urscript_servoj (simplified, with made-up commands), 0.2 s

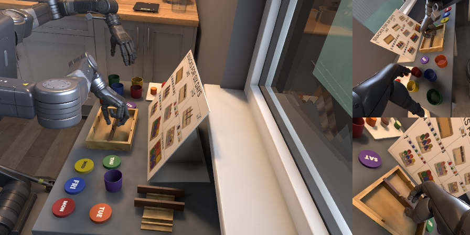R joints 101 13 -99 110 56 -95 91, 457 1 45, -7 -22 -97, 100 4 -8, 20, tips 16 30 124, 22 66 125, 5 65 124, -10 40 66, -21 39 60. L joints 80 85 -60 111 107 -66 -25, 441 349 142, 0 0 -100, -65 76 0, 96, tips 15 12 123, 21 -106 124, 4 -106 125, -13 -107 122, -28 -104 102. Torso joints 179. Base. Camera 597 -821 641, 8 82 -56, 100 -5 8
right: servoj([1.7553, 0.2272, -1.7228, 1.9161, 0.9804, -1.6595, 1.5864])
right: rq_move(201)
right: set_thumb([0.016, 0.030, 0.124])
right: set_index([0.022, 0.066, 0.125])
right: set_middle([0.005, 0.065, 0.124])
right: set_ring([-0.010, 0.040, 0.066])
right: set_little([-0.021, 0.039, 0.060])
left: servoj([1.4004, 1.4780, -1.0513, 1.9357, 1.8695, -1.1582, -0.4446])
left: rq_move(0)
left: set_thumb([0.015, 0.012, 0.123])
left: set_index([0.021, -0.106, 0.124])
left: set_middle([0.004, -0.106, 0.125])
left: set_ring([-0.013, -0.107, 0.122])
left: set_little([-0.028, -0.104, 0.102])
set_torso([0.179])
set_base([0.000, 0.000, 0.0000])

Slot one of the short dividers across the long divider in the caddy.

right: servoj([1.7962, 0.3474, -1.7056, 1.9835, 0.9852, -1.5802, 1.4373])
right: rq_move(195)
right: set_thumb([0.015, 0.027, 0.124])
right: set_index([0.023, 0.066, 0.125])
right: set_middle([0.006, 0.065, 0.125])
left: servoj([1.3998, 1.4770, -1.0522, 1.9362, 1.8677, -1.1575, -0.4432])
